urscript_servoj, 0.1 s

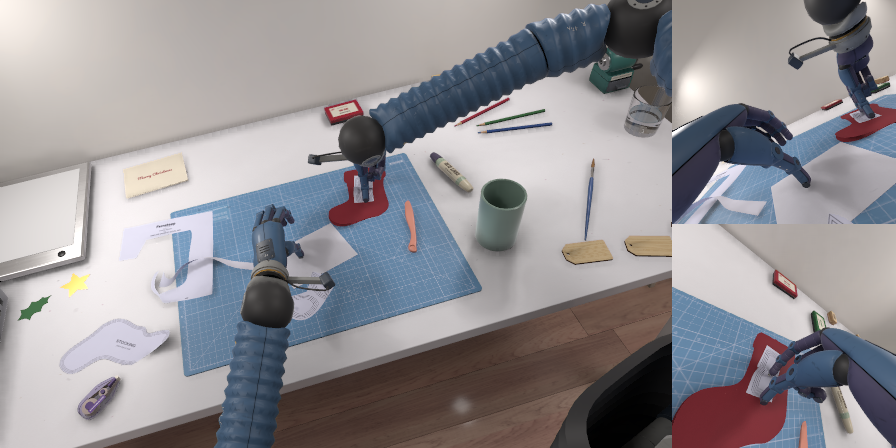R joints 111 12 -114 86 -110 86 -61, 828 36 21, -1 1 -100, 74 -67 -1, 9, tips 15 14 144, 23 52 142, 5 24 83, -9 23 72. L joints 35 52 -30 115 36 -29 42, 781 248 40, 50 -49 -71, -77 12 -63, 55, tips 15 -6 144, 23 -76 142, 6 -77 142, -10 -77 137. Torso joints 233. Camera 102 472 850, 60 -29 -74, -52 -85 -9
servoj([1.9293, 0.2129, -1.9880, 1.5089, -1.9182, 1.4963, -1.0616]) # right
rq_move(235) # right
set_thumb([0.015, 0.014, 0.144]) # right
set_index([0.023, 0.052, 0.142]) # right
set_middle([0.005, 0.024, 0.083]) # right
set_ring([-0.009, 0.023, 0.072]) # right
servoj([0.6122, 0.9060, -0.5205, 2.0089, 0.6292, -0.4988, 0.7341]) # left
rq_move(134) # left
set_thumb([0.015, -0.006, 0.144]) # left
set_index([0.023, -0.076, 0.142]) # left
set_middle([0.006, -0.077, 0.142]) # left
set_ring([-0.010, -0.077, 0.137]) # left
set_torso([0.233])

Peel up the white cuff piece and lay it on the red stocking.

servoj([1.9263, 0.2115, -1.9895, 1.5077, -1.9205, 1.4947, -1.0599]) # right
rq_move(233) # right
set_thumb([0.014, 0.012, 0.144]) # right
set_ring([-0.009, 0.023, 0.071]) # right
servoj([0.6007, 0.8975, -0.5159, 2.0057, 0.6154, -0.4910, 0.7363]) # left
rq_move(117) # left
set_thumb([0.014, 0.006, 0.140]) # left
